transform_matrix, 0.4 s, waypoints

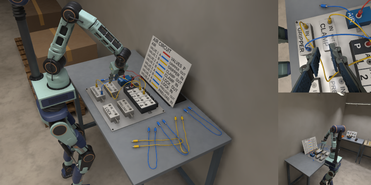R 357 -106 172, -4 51 -86, 100 6 -1, 25. Base. Camera -188 -1448 1161, 38 70 -61, 88 -48 1
matrix: -0.048 0.998 -0.041 0.357 0.855 0.062 0.514 -0.106 0.516 -0.010 -0.857 0.172; gripper: 0.025
base: 0.000 0.000 0.000

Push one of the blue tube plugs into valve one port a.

matrix: 0.333 0.941 0.062 0.423 0.916 -0.338 0.217 -0.038 0.225 -0.016 -0.974 0.199; gripper: 0.028
